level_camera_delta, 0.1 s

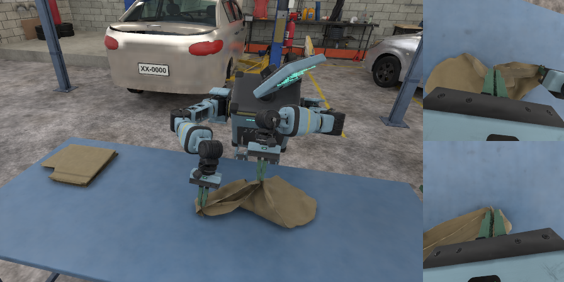R -22 697 717, -14 93 -33, -97 -7 21, 6. L 188 580 729, -9 89 -44, -98 0 20, 3. Base. Camera 1588, 1 51 86, 100 -2 0

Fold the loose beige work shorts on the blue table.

R517519495503502505501 L506501499500500500497 B500500500
